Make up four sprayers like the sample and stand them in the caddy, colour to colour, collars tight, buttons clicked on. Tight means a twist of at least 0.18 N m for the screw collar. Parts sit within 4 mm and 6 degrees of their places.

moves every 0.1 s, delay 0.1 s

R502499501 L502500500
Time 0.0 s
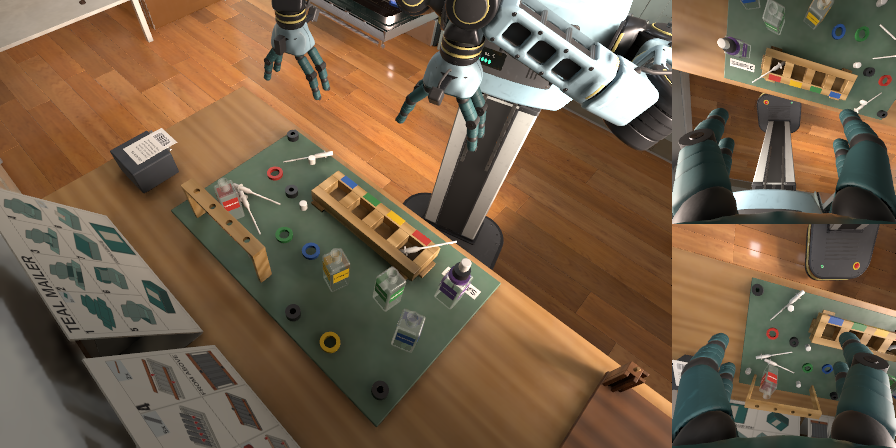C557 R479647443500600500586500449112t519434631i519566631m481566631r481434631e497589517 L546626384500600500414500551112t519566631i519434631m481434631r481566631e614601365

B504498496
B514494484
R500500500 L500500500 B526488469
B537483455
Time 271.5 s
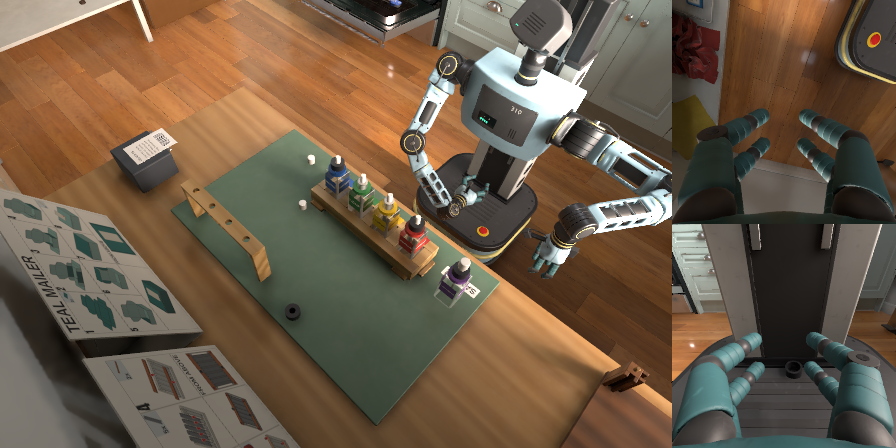C557 R650833522570512570571500429046t519469631i519531631m481531631r481469631e574774526 L646760388500600501547499588030t518523631i519477631m481476632r481523631e718710411

R510512503
hold
hold
R500501500500500500500
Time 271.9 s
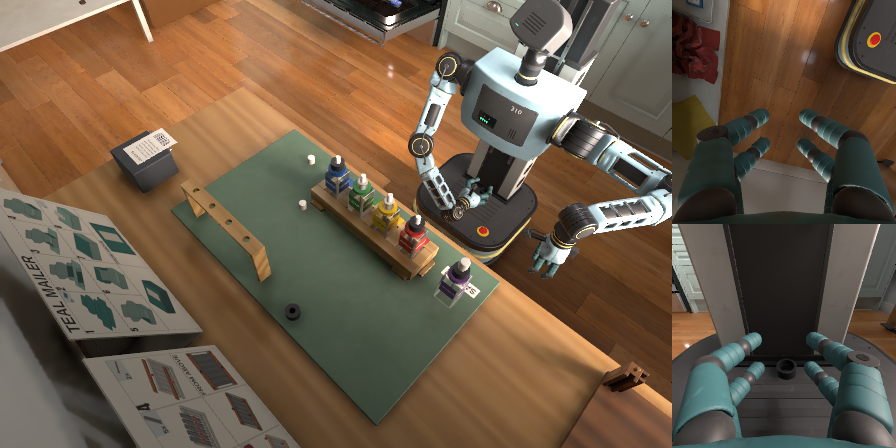C557 R655838523571512570570500429046t519469631i519531631m481531631r481469631e581777525 L646760388500600501547499588030t518523631i519477631m481476632r481523631e718710411

hold
hold
hold
hold
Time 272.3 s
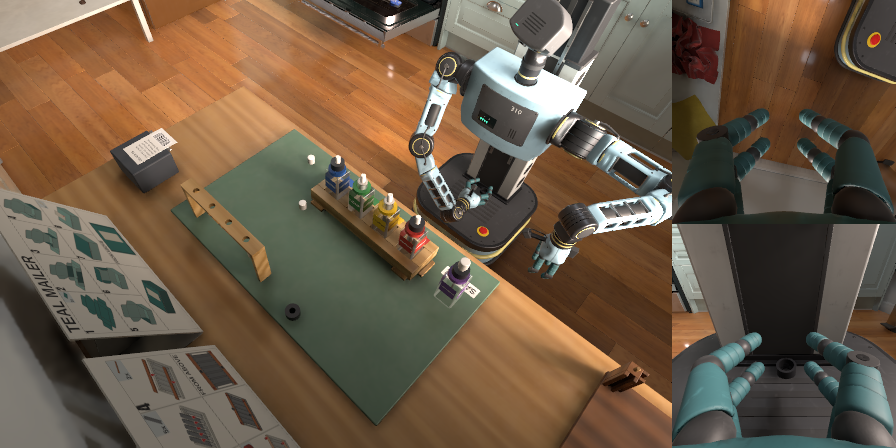C557 R654838523571512570570500429046t519469631i519531631m481531631r481469631e581777525 L646760388500600501547499588030t518523631i519477631m481476632r481523631e718710411

hold
hold
R499501501
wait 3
R506505505
R513510509
R518515514
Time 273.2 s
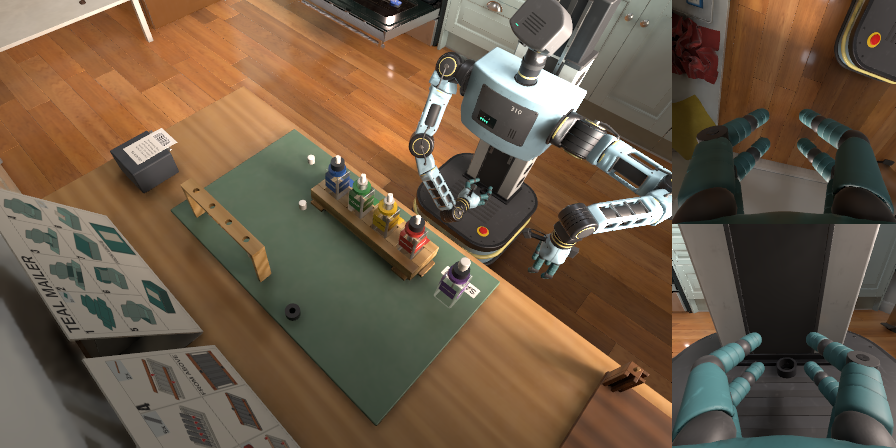C557 R655839523571512570570500429046t519469631i519531631m481531631r481469631e583777525 L646760388500600501547499588030t518523631i519477631m481476632r481523631e718710411

R519517515
R515517514
R511516510
R507511507
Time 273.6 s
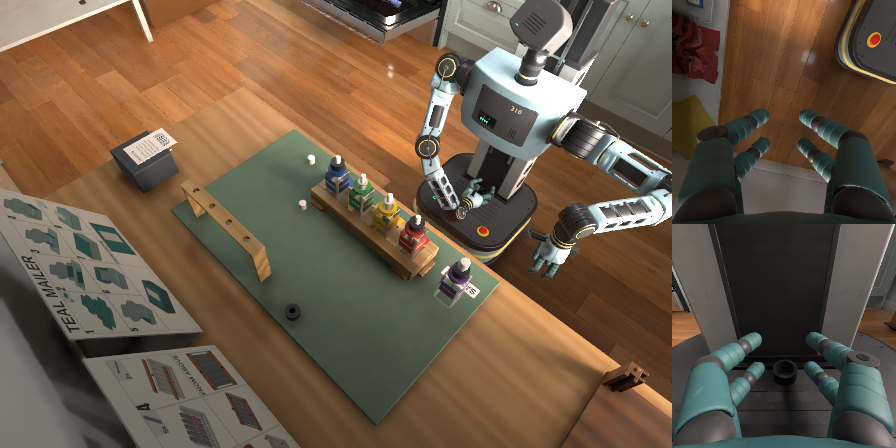C557 R660844528571511570570500429046t519469631i519531631m481531631r481469631e590780527 L646760388500600501547499588030t518523631i519477631m481476632r481523631e718710411

R504507504
hold
hold
hold
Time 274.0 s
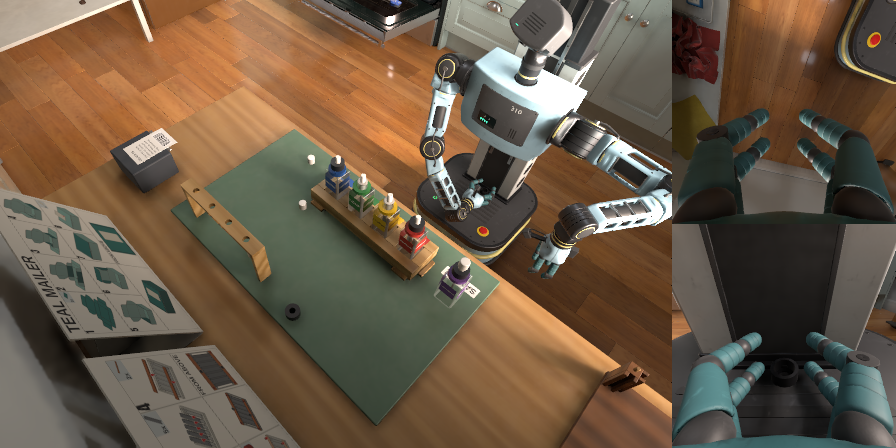C557 R662846529571512570570500429046t519469631i519531631m481531631r481469631e592780527 L646760388500600501547499588030t518523631i519477631m481476632r481523631e718710411

hold
Rt500512500i500488500m500488500r500512500
hold
Rt500511500i500488500m500488500r500512500
Rt500503499i500495499m500494499r500505499
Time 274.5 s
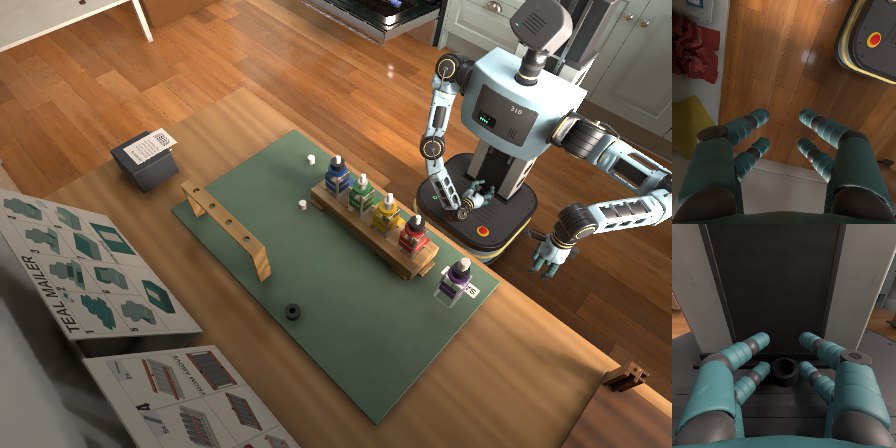C557 R662846529571512570570500429025t519480631i519521631m481523632r481477632e592780527 L646760388500600501547499588030t518523631i519477631m481476632r481523631e718710411

Rt500504498i500493497m500490497r500510497
Rt500507496i500489495m500485494r500515494
R500499500t500506497
R500497500
